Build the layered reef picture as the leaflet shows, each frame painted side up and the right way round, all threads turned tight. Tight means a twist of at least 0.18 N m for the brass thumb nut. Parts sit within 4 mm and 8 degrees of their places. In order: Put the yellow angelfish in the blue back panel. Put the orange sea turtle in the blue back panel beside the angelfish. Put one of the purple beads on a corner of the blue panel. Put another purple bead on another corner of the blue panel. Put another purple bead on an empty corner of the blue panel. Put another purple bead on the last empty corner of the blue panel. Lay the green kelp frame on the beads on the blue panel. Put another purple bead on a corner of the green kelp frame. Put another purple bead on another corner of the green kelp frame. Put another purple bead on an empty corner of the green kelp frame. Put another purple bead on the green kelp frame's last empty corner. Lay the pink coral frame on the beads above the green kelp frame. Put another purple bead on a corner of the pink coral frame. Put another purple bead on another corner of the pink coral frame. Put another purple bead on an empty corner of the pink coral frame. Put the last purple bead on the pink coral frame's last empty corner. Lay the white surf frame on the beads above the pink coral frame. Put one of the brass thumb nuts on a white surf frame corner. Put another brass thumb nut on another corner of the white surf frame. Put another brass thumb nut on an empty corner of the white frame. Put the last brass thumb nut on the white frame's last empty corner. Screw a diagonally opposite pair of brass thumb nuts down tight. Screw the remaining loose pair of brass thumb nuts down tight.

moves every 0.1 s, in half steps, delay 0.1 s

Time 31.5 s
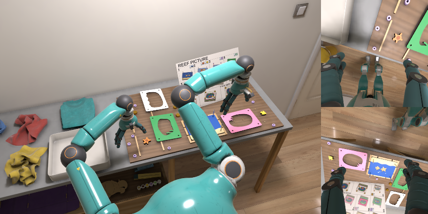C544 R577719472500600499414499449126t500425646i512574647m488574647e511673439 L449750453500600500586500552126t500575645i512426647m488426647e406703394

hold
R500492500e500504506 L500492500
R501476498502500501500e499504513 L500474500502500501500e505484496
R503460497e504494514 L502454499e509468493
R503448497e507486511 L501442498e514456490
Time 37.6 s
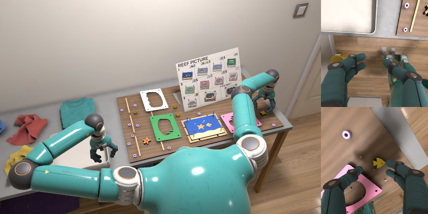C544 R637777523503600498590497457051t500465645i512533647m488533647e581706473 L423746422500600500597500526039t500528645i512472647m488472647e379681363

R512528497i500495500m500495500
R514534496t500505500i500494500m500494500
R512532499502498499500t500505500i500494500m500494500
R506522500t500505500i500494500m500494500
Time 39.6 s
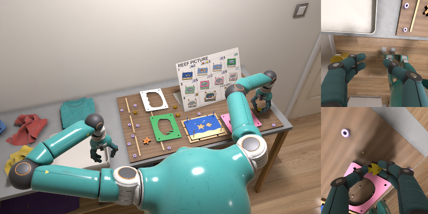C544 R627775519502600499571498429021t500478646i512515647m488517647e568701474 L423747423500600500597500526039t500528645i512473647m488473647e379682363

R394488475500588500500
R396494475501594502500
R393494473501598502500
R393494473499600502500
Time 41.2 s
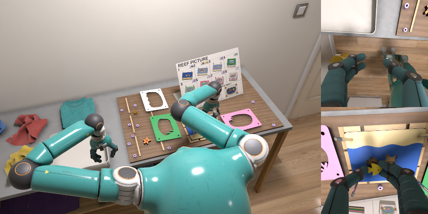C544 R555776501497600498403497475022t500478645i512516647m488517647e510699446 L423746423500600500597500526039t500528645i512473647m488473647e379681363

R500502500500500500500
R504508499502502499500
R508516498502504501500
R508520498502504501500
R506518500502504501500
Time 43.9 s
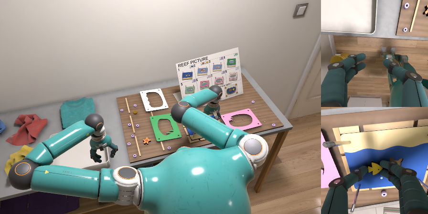C544 R556781501497600500402497479031t500474645i512522647m488522647e511702446 L423746423500600500597500526039t500528645i512473647m488473647e379681363

Rt500493501
hold
R501500502t500494501
R501494502
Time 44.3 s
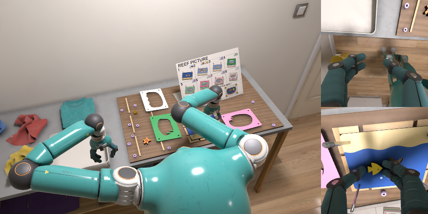C544 R556781501497600500402497479038t500470645i512525647m488525647e511702446 L423746423500600500597500526039t500528645i512473647m488473647e379681363

R500488500t500496501
R500482500t500502500m500500499
R500482500t500506500
R500488500
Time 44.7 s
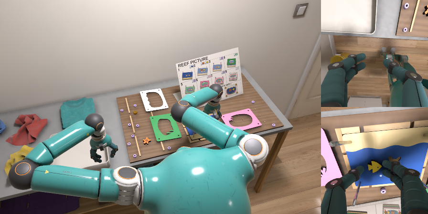C544 R556778501496600500402496479039t500470646i512526647m488525647e510700446 L423746423500600500597500526039t500528645i512473647m488473647e379681363

hold
hold
hold
R500486500t500493500i500508500m500508501
R500468500e499476498
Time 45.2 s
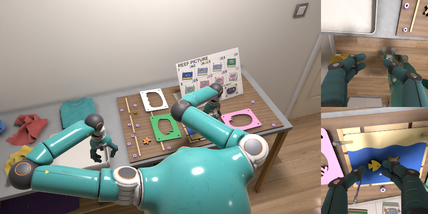C544 R556777501496600500402496479036t500473646i512526647m488525646e510699446 L423746423500600500597500526039t500528645i512473647m488473647e379681363

R500448500m500506500
R500436500
R501426502
R500426500m500501500
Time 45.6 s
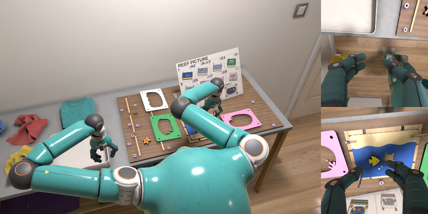C544 R556765501496600500402496479050t500466646i512533647m488532647e510692445 L423746423500600500597500526039t500528645i512473647m488473647e379681363

R500454500
hold
R500500500
hold
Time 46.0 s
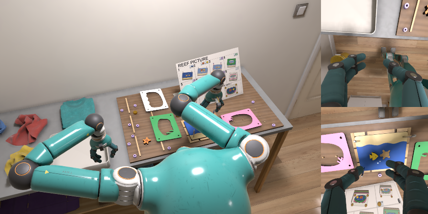C544 R556757501496600500402496479050t500466646i512533647m488533647e510689444 L423746423500600500597500526039t500528645i512473647m488473647e379681363

R500500500
B502504500
B505512500
B509519501
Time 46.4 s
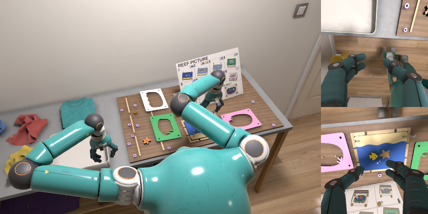C544 R555757501496600500402496479050t500466646i512533647m488533647e508689444 L422746423500600500597500526039t500528645i512473647m488473647e377681363

B512525501
B514530501
B514532501
B514530501
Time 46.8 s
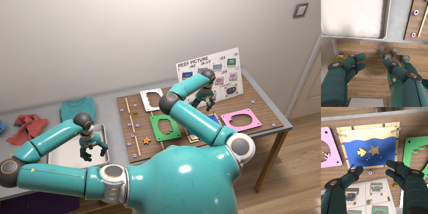C544 R540757504496600500402496479050t500466646i512533647m488533647e494689447 L407746425500600500596500526039t500528645i512473647m488473647e364681365

B512527501
B510522500
B507515500
hold
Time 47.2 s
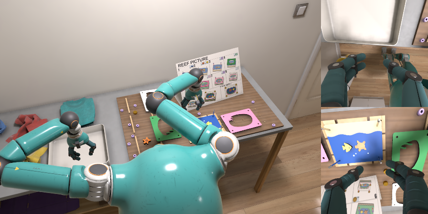C544 R529757506497600500402497479050t500466646i512533647m488533647e483689449 L396747427500600500596500526039t500528645i512473647m488473647e353681367

hold
hold
hold
hold
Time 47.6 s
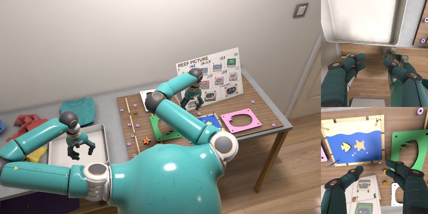C544 R530757505496600500402496479050t500466646i512533647m488533647e483689449 L397746427500600500596500526039t500528645i512473647m488473647e353681367

hold
hold
hold
B499501500
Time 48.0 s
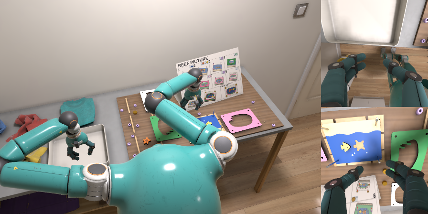C544 R530757505496600500402496479050t500466646i512533647m488533647e483689449 L397746427500600500596500526039t500528645i512473647m488473647e353681367

B497506500
B495513500
B492521500
B489527499
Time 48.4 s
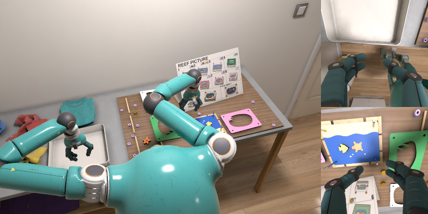C544 R525757502496600500402496479050t500466646i512533647m488533647e479689445 L393746424500600500596500526039t500528645i512473647m488473647e349681363

B487530499
B487531499
B487531500
B488528500
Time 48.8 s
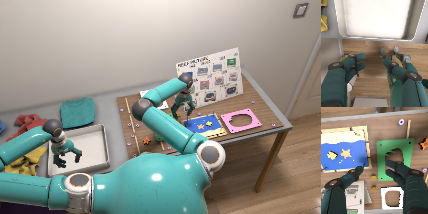C544 R514757493496600500402496479050t500466646i512533647m488533647e468689436 L381746415500600500597500526039t500528645i512473647m488473647e337681355

B491522500
B494516499
B497508500
hold
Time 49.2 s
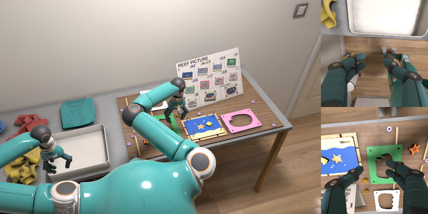C544 R507757488497600500402497479050t500466646i512533647m488533647e461689431 L374747410500600500597500526039t500528645i512473647m488473647e331681350

hold
hold
hold
hold
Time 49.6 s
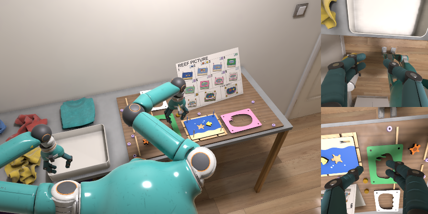C544 R508757489496600500402496479050t500466646i512533647m488533647e461689432 L375746410500600500597500526039t500528645i512473647m488473647e331681350

R517496516508488492500
R537492537516476481500
R558482559523462471500
R572470574528450459500
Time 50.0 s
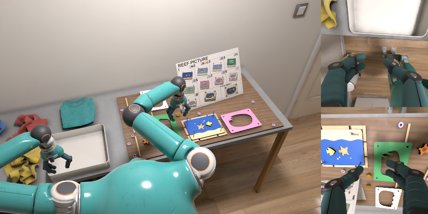C544 R515755496508599511408511463050t500466646i512533647m488533647e462691433 L375746410500600500597500526039t500528645i512473647m488473647e331681350

R583452585529442446500
R589436592528438436500e507518509
R589420590524438429500e507516509
R583406585518442422500e507520509
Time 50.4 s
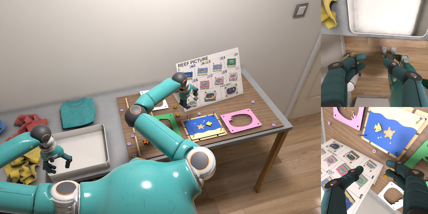C544 R535741516539584539447555435050t500466646i512533647m488533647e464694435 L375746410500600500597500526039t500528645i512473647m488473647e331681350

R575394577513448418500
R567382569509454412500
R556374559506460409500
R547366551503466406500e509522510
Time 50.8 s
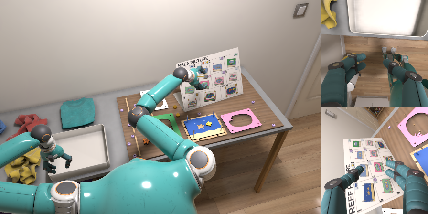C544 R551716531563548561514571431050t500466646i512533647m488533647e466700438 L375746410500600500597500526039t500528645i512473647m488473647e331681350

R536358540501474404500e511520511
R523358531498484403500e512524513
R509358518496492402500
R498368509494498402500e518544514
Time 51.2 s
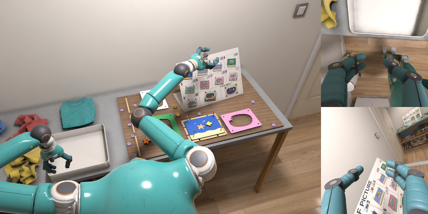C544 R556684538571501570564539434050t500466646i512533647m488533647e468704441 L375747410500600500597500526039t500528645i512473647m488473647e331682350

R487378497493506407500e531576516
R475396492492510409500e549606520
R458414497490508411500
R447426502487506414500
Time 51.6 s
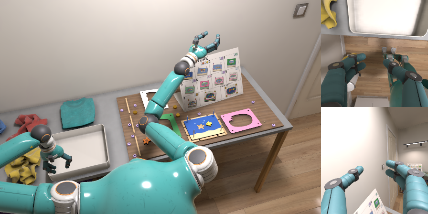C544 R551660537561460568569486429050t500466646i512533647m488533647e478723445 L375747410500600500597500526039t500528645i512473647m488473647e331681350

R434452516481500422500
R424480531474494428500
R419502539469490434500
R418518541466488437500e633534515
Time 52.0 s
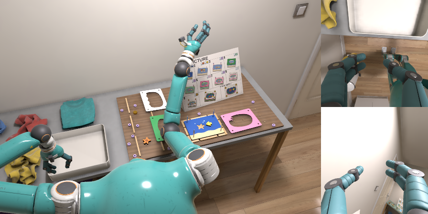C544 R535652543535447577550441437050t500466646i512533647m488533647e506741450 L375746410500600500597500526039t500528645i512473647m488473647e331681350

R430528538469488446500
R446528529474488457500
R465524518482490474500
R485512506492494488500
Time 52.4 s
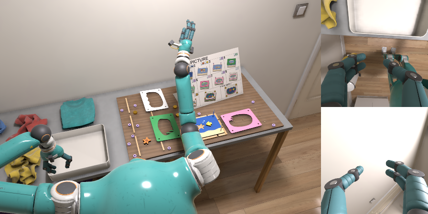C544 R523657549514455588532418453050t500466646i512533647m488533647e524742452 L375746410500600500597500526039t500528645i512473647m488473647e331681350

hold
hold
R500498500500500500500
R500496500501500498500
R499490496507500494500
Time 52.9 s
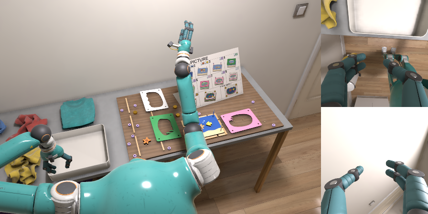C544 R523658549512455589531417454050t500466646i512533647m488533647e526742452 L375746410500600500597500526039t500528645i512473647m488473647e331681350

R499480490513500488500
R496472485519500480500
R490466478526498472500
R480466472530494465500
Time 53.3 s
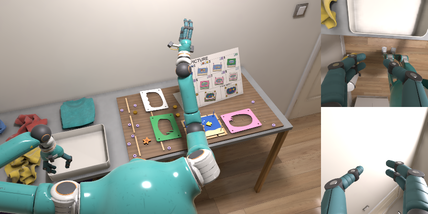C544 R521652547506445583521419445050t500466646i512533647m488533647e531743451 L375746410500600500597500526039t500528645i512473647m488473647e331681350

R470470467532492458500
R456482460532488452500
R444498455533484445500
R437518451532480442500
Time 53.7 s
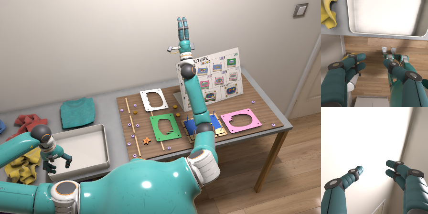C544 R512647538479429568500431428050t500466646i512533647m488533647e546741449 L375746410500600500597500526039t500528645i512473647m488473647e331681350

R435542452527476439500
R435566452522474436500
R441586450516472436500
R453602451510470437500
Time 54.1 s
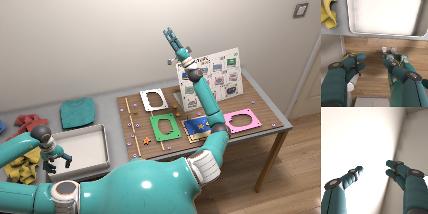C544 R497658528438438548486449415050t500466646i512533647m488533647e563737444 L375746410500600500597500526039t500528645i512473647m488473647e331681350

R466612451506470438500
R481614453501472444500
R492608457497474451500e548470477
R502594460495478458500e540470481
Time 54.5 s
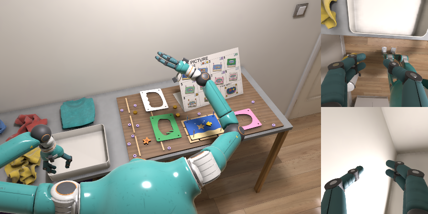C544 R490683517409472531483457411050t500466646i512533647m488533647e574732438 L375746410500600500597500526039t500528645i512473647m488473647e331681350

R507574467495482466500e529476484
R510556475495486474500e520482488
R508534485498490484500e513486494
R503516495
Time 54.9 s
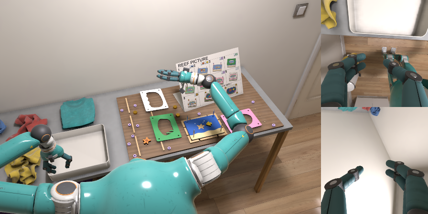C544 R491699510402494520484458411050t500466646i512533647m488533647e579728435 L375746410500600500597500526039t500528645i512473647m488473647e331681350

hold
R499496498500500500500
hold
hold
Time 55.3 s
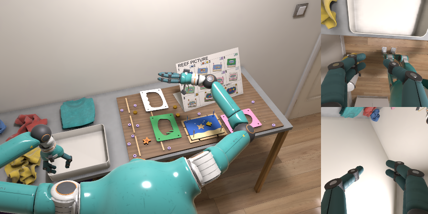C544 R491700510402496519485458411050t500466646i512533647m488533647e580728435 L375746410500600500597500526039t500528645i512473647m488473647e331681350

R496502499499500498500
R481510493500496494500
R461524480503488489500
R439540467507480479500
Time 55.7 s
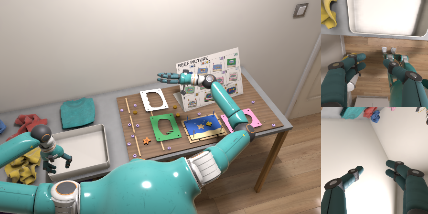C544 R489701508401499517485459410050t500466646i512533647m488533647e578727437 L375746410500600500597500526039t500528645i512473647m488473647e331681350

R421556453509474471500
R411568439511468464500
R410582427515462456500
R413592418519458449500
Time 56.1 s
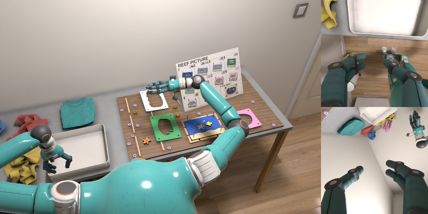C544 R471715497402521497496467406050t500466646i512533647m488533647e570726444 L375746410500600500597500526039t500528645i512473647m488473647e331681350

R425600417522456444500e448466543
R442604418525454439500e443458543
R464600429530456436500e441456541
R484594440532458435500e438454538
